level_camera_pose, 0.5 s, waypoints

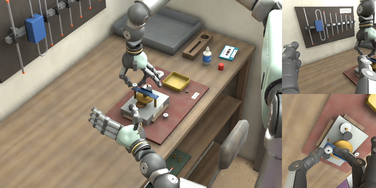R -36 1130 1372, 0 100 -1, 100 0 5, 19, tips 0 -20 145, 23 93 137, 0 17 147, -23 92 137. L -98 1025 1099, -51 -14 85, 81 24 53, 126, tips 0 76 145, 23 -74 147, 0 -74 147, -23 -74 147. Base. Camera 1249, -1 65 76, 100 1 0
R491782593500600499600500505019t500500500i500500500m500500500r500500500 L476756525449486585581524553126t500500500i500500500m500500500r500500500 B500500500

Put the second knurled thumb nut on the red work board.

R491783593500600499600500504012t500504500i500509492m500496500r500511491
